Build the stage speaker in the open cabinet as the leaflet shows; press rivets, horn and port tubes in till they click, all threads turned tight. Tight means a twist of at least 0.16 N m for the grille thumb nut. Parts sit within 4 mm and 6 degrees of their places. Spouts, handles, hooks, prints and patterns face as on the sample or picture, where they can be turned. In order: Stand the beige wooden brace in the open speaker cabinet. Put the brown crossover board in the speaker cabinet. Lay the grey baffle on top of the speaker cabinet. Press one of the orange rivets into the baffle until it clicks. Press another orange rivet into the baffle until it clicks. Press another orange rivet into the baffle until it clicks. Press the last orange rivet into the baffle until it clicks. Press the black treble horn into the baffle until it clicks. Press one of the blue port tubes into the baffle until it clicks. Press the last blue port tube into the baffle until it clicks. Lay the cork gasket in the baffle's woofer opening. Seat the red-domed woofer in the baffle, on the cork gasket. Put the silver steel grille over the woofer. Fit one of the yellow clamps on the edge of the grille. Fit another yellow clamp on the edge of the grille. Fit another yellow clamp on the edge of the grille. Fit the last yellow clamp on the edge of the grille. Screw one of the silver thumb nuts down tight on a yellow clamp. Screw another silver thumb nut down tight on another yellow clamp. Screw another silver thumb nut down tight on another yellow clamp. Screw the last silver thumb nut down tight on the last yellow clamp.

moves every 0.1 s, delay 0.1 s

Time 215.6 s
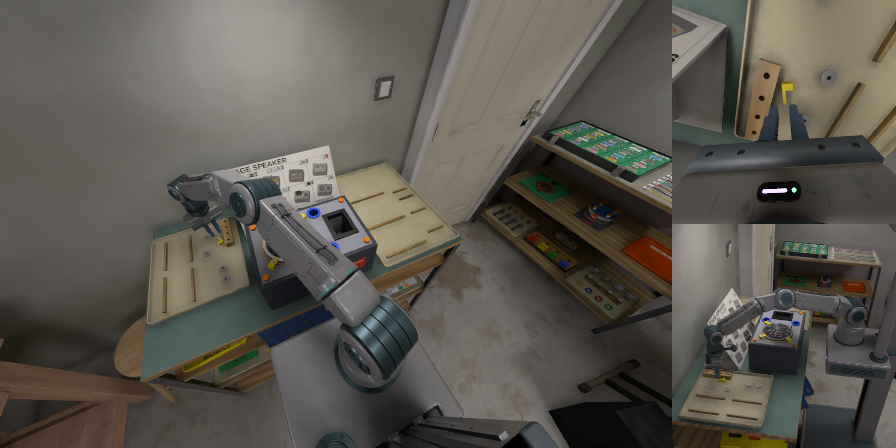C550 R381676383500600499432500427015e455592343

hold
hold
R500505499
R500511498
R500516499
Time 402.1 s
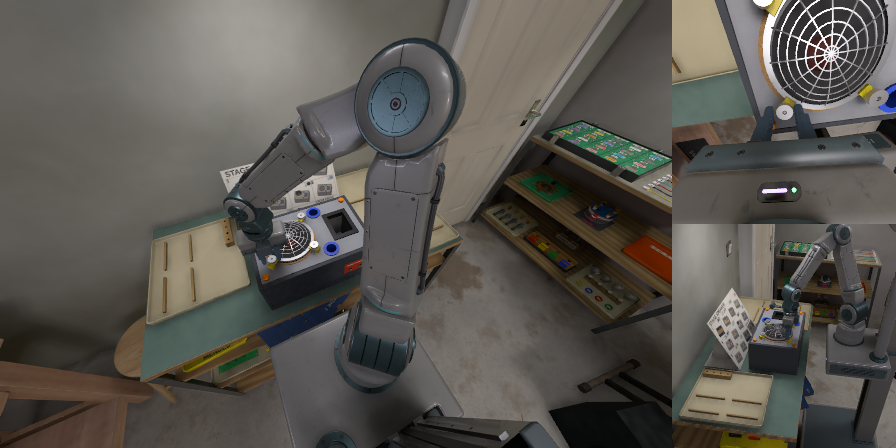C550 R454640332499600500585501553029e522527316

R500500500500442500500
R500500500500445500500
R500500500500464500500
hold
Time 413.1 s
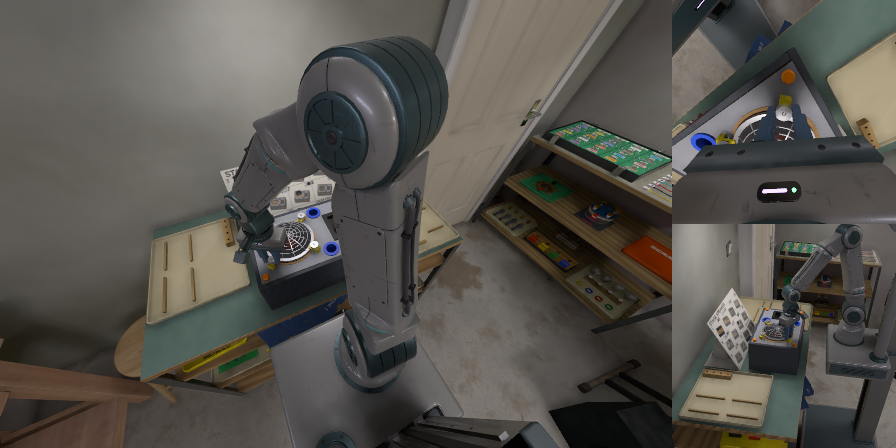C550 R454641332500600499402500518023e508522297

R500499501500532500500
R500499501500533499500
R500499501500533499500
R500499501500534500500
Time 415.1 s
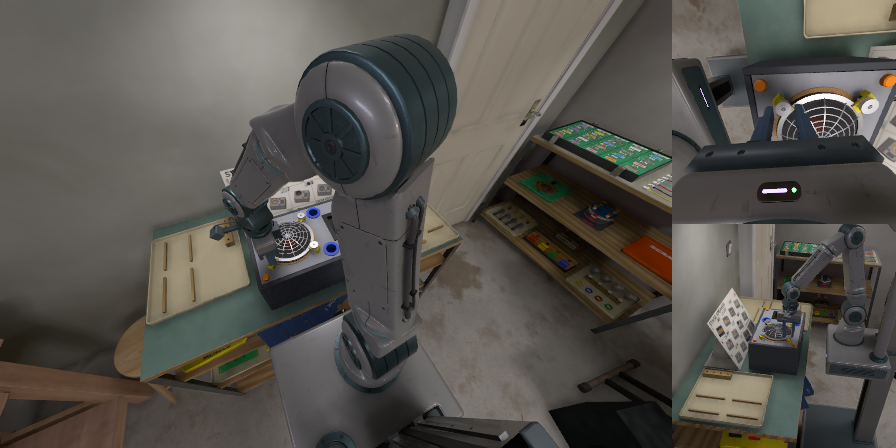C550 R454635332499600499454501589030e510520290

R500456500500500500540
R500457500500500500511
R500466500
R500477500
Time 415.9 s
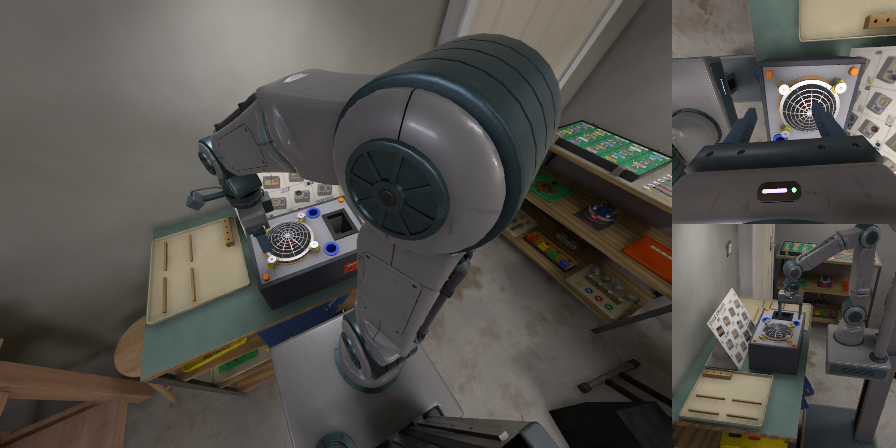C550 R454613332499600499453501588080e516519280

hold
hold
hold
hold
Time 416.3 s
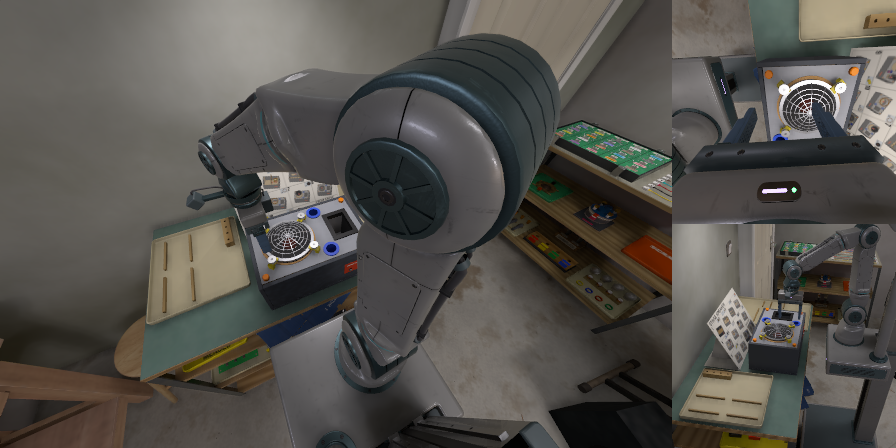C550 R454613332499600499453501588080e516519280

hold
hold
hold
hold
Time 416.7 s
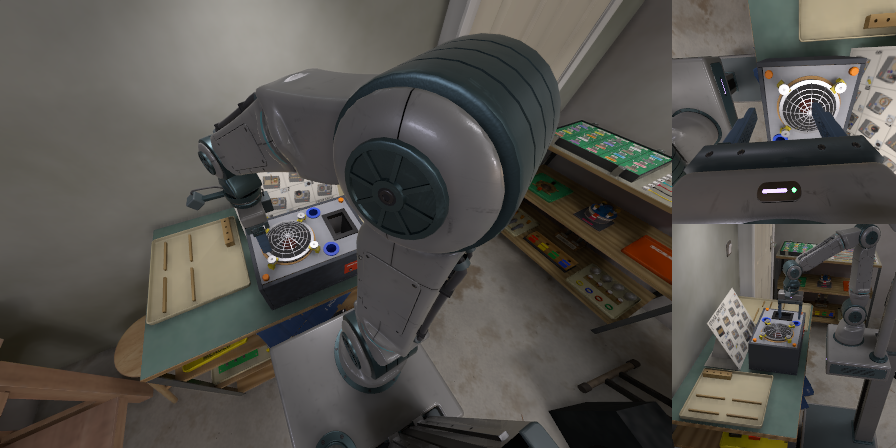C550 R454613332499600499453501588080e516519280

done
